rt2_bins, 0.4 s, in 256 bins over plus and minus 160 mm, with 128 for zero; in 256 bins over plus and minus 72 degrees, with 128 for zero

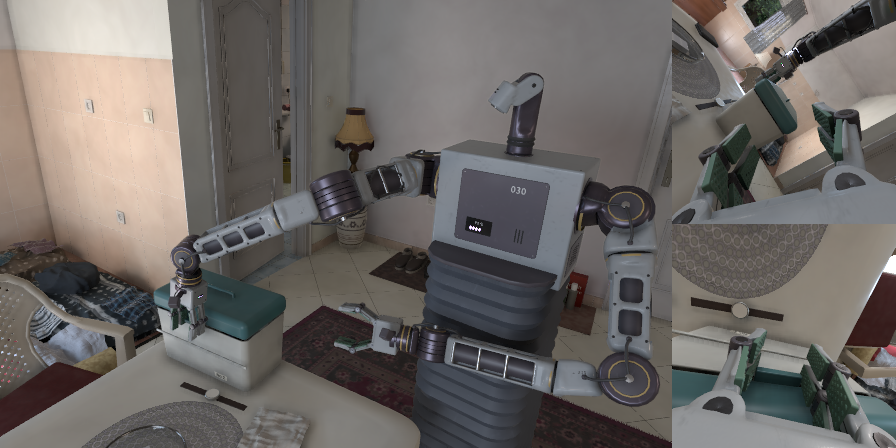R 596 -630 884, 3 -15 -99, 13 -98 15, 55. L 379 -264 933, 32 -95 0, -27 -9 96, 80. Camera 1217 333 1612, -74 -56 -36, -61 79 3

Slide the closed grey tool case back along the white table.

0 138 89 128 128 127 121 152 128 128 128 128 128 128 73
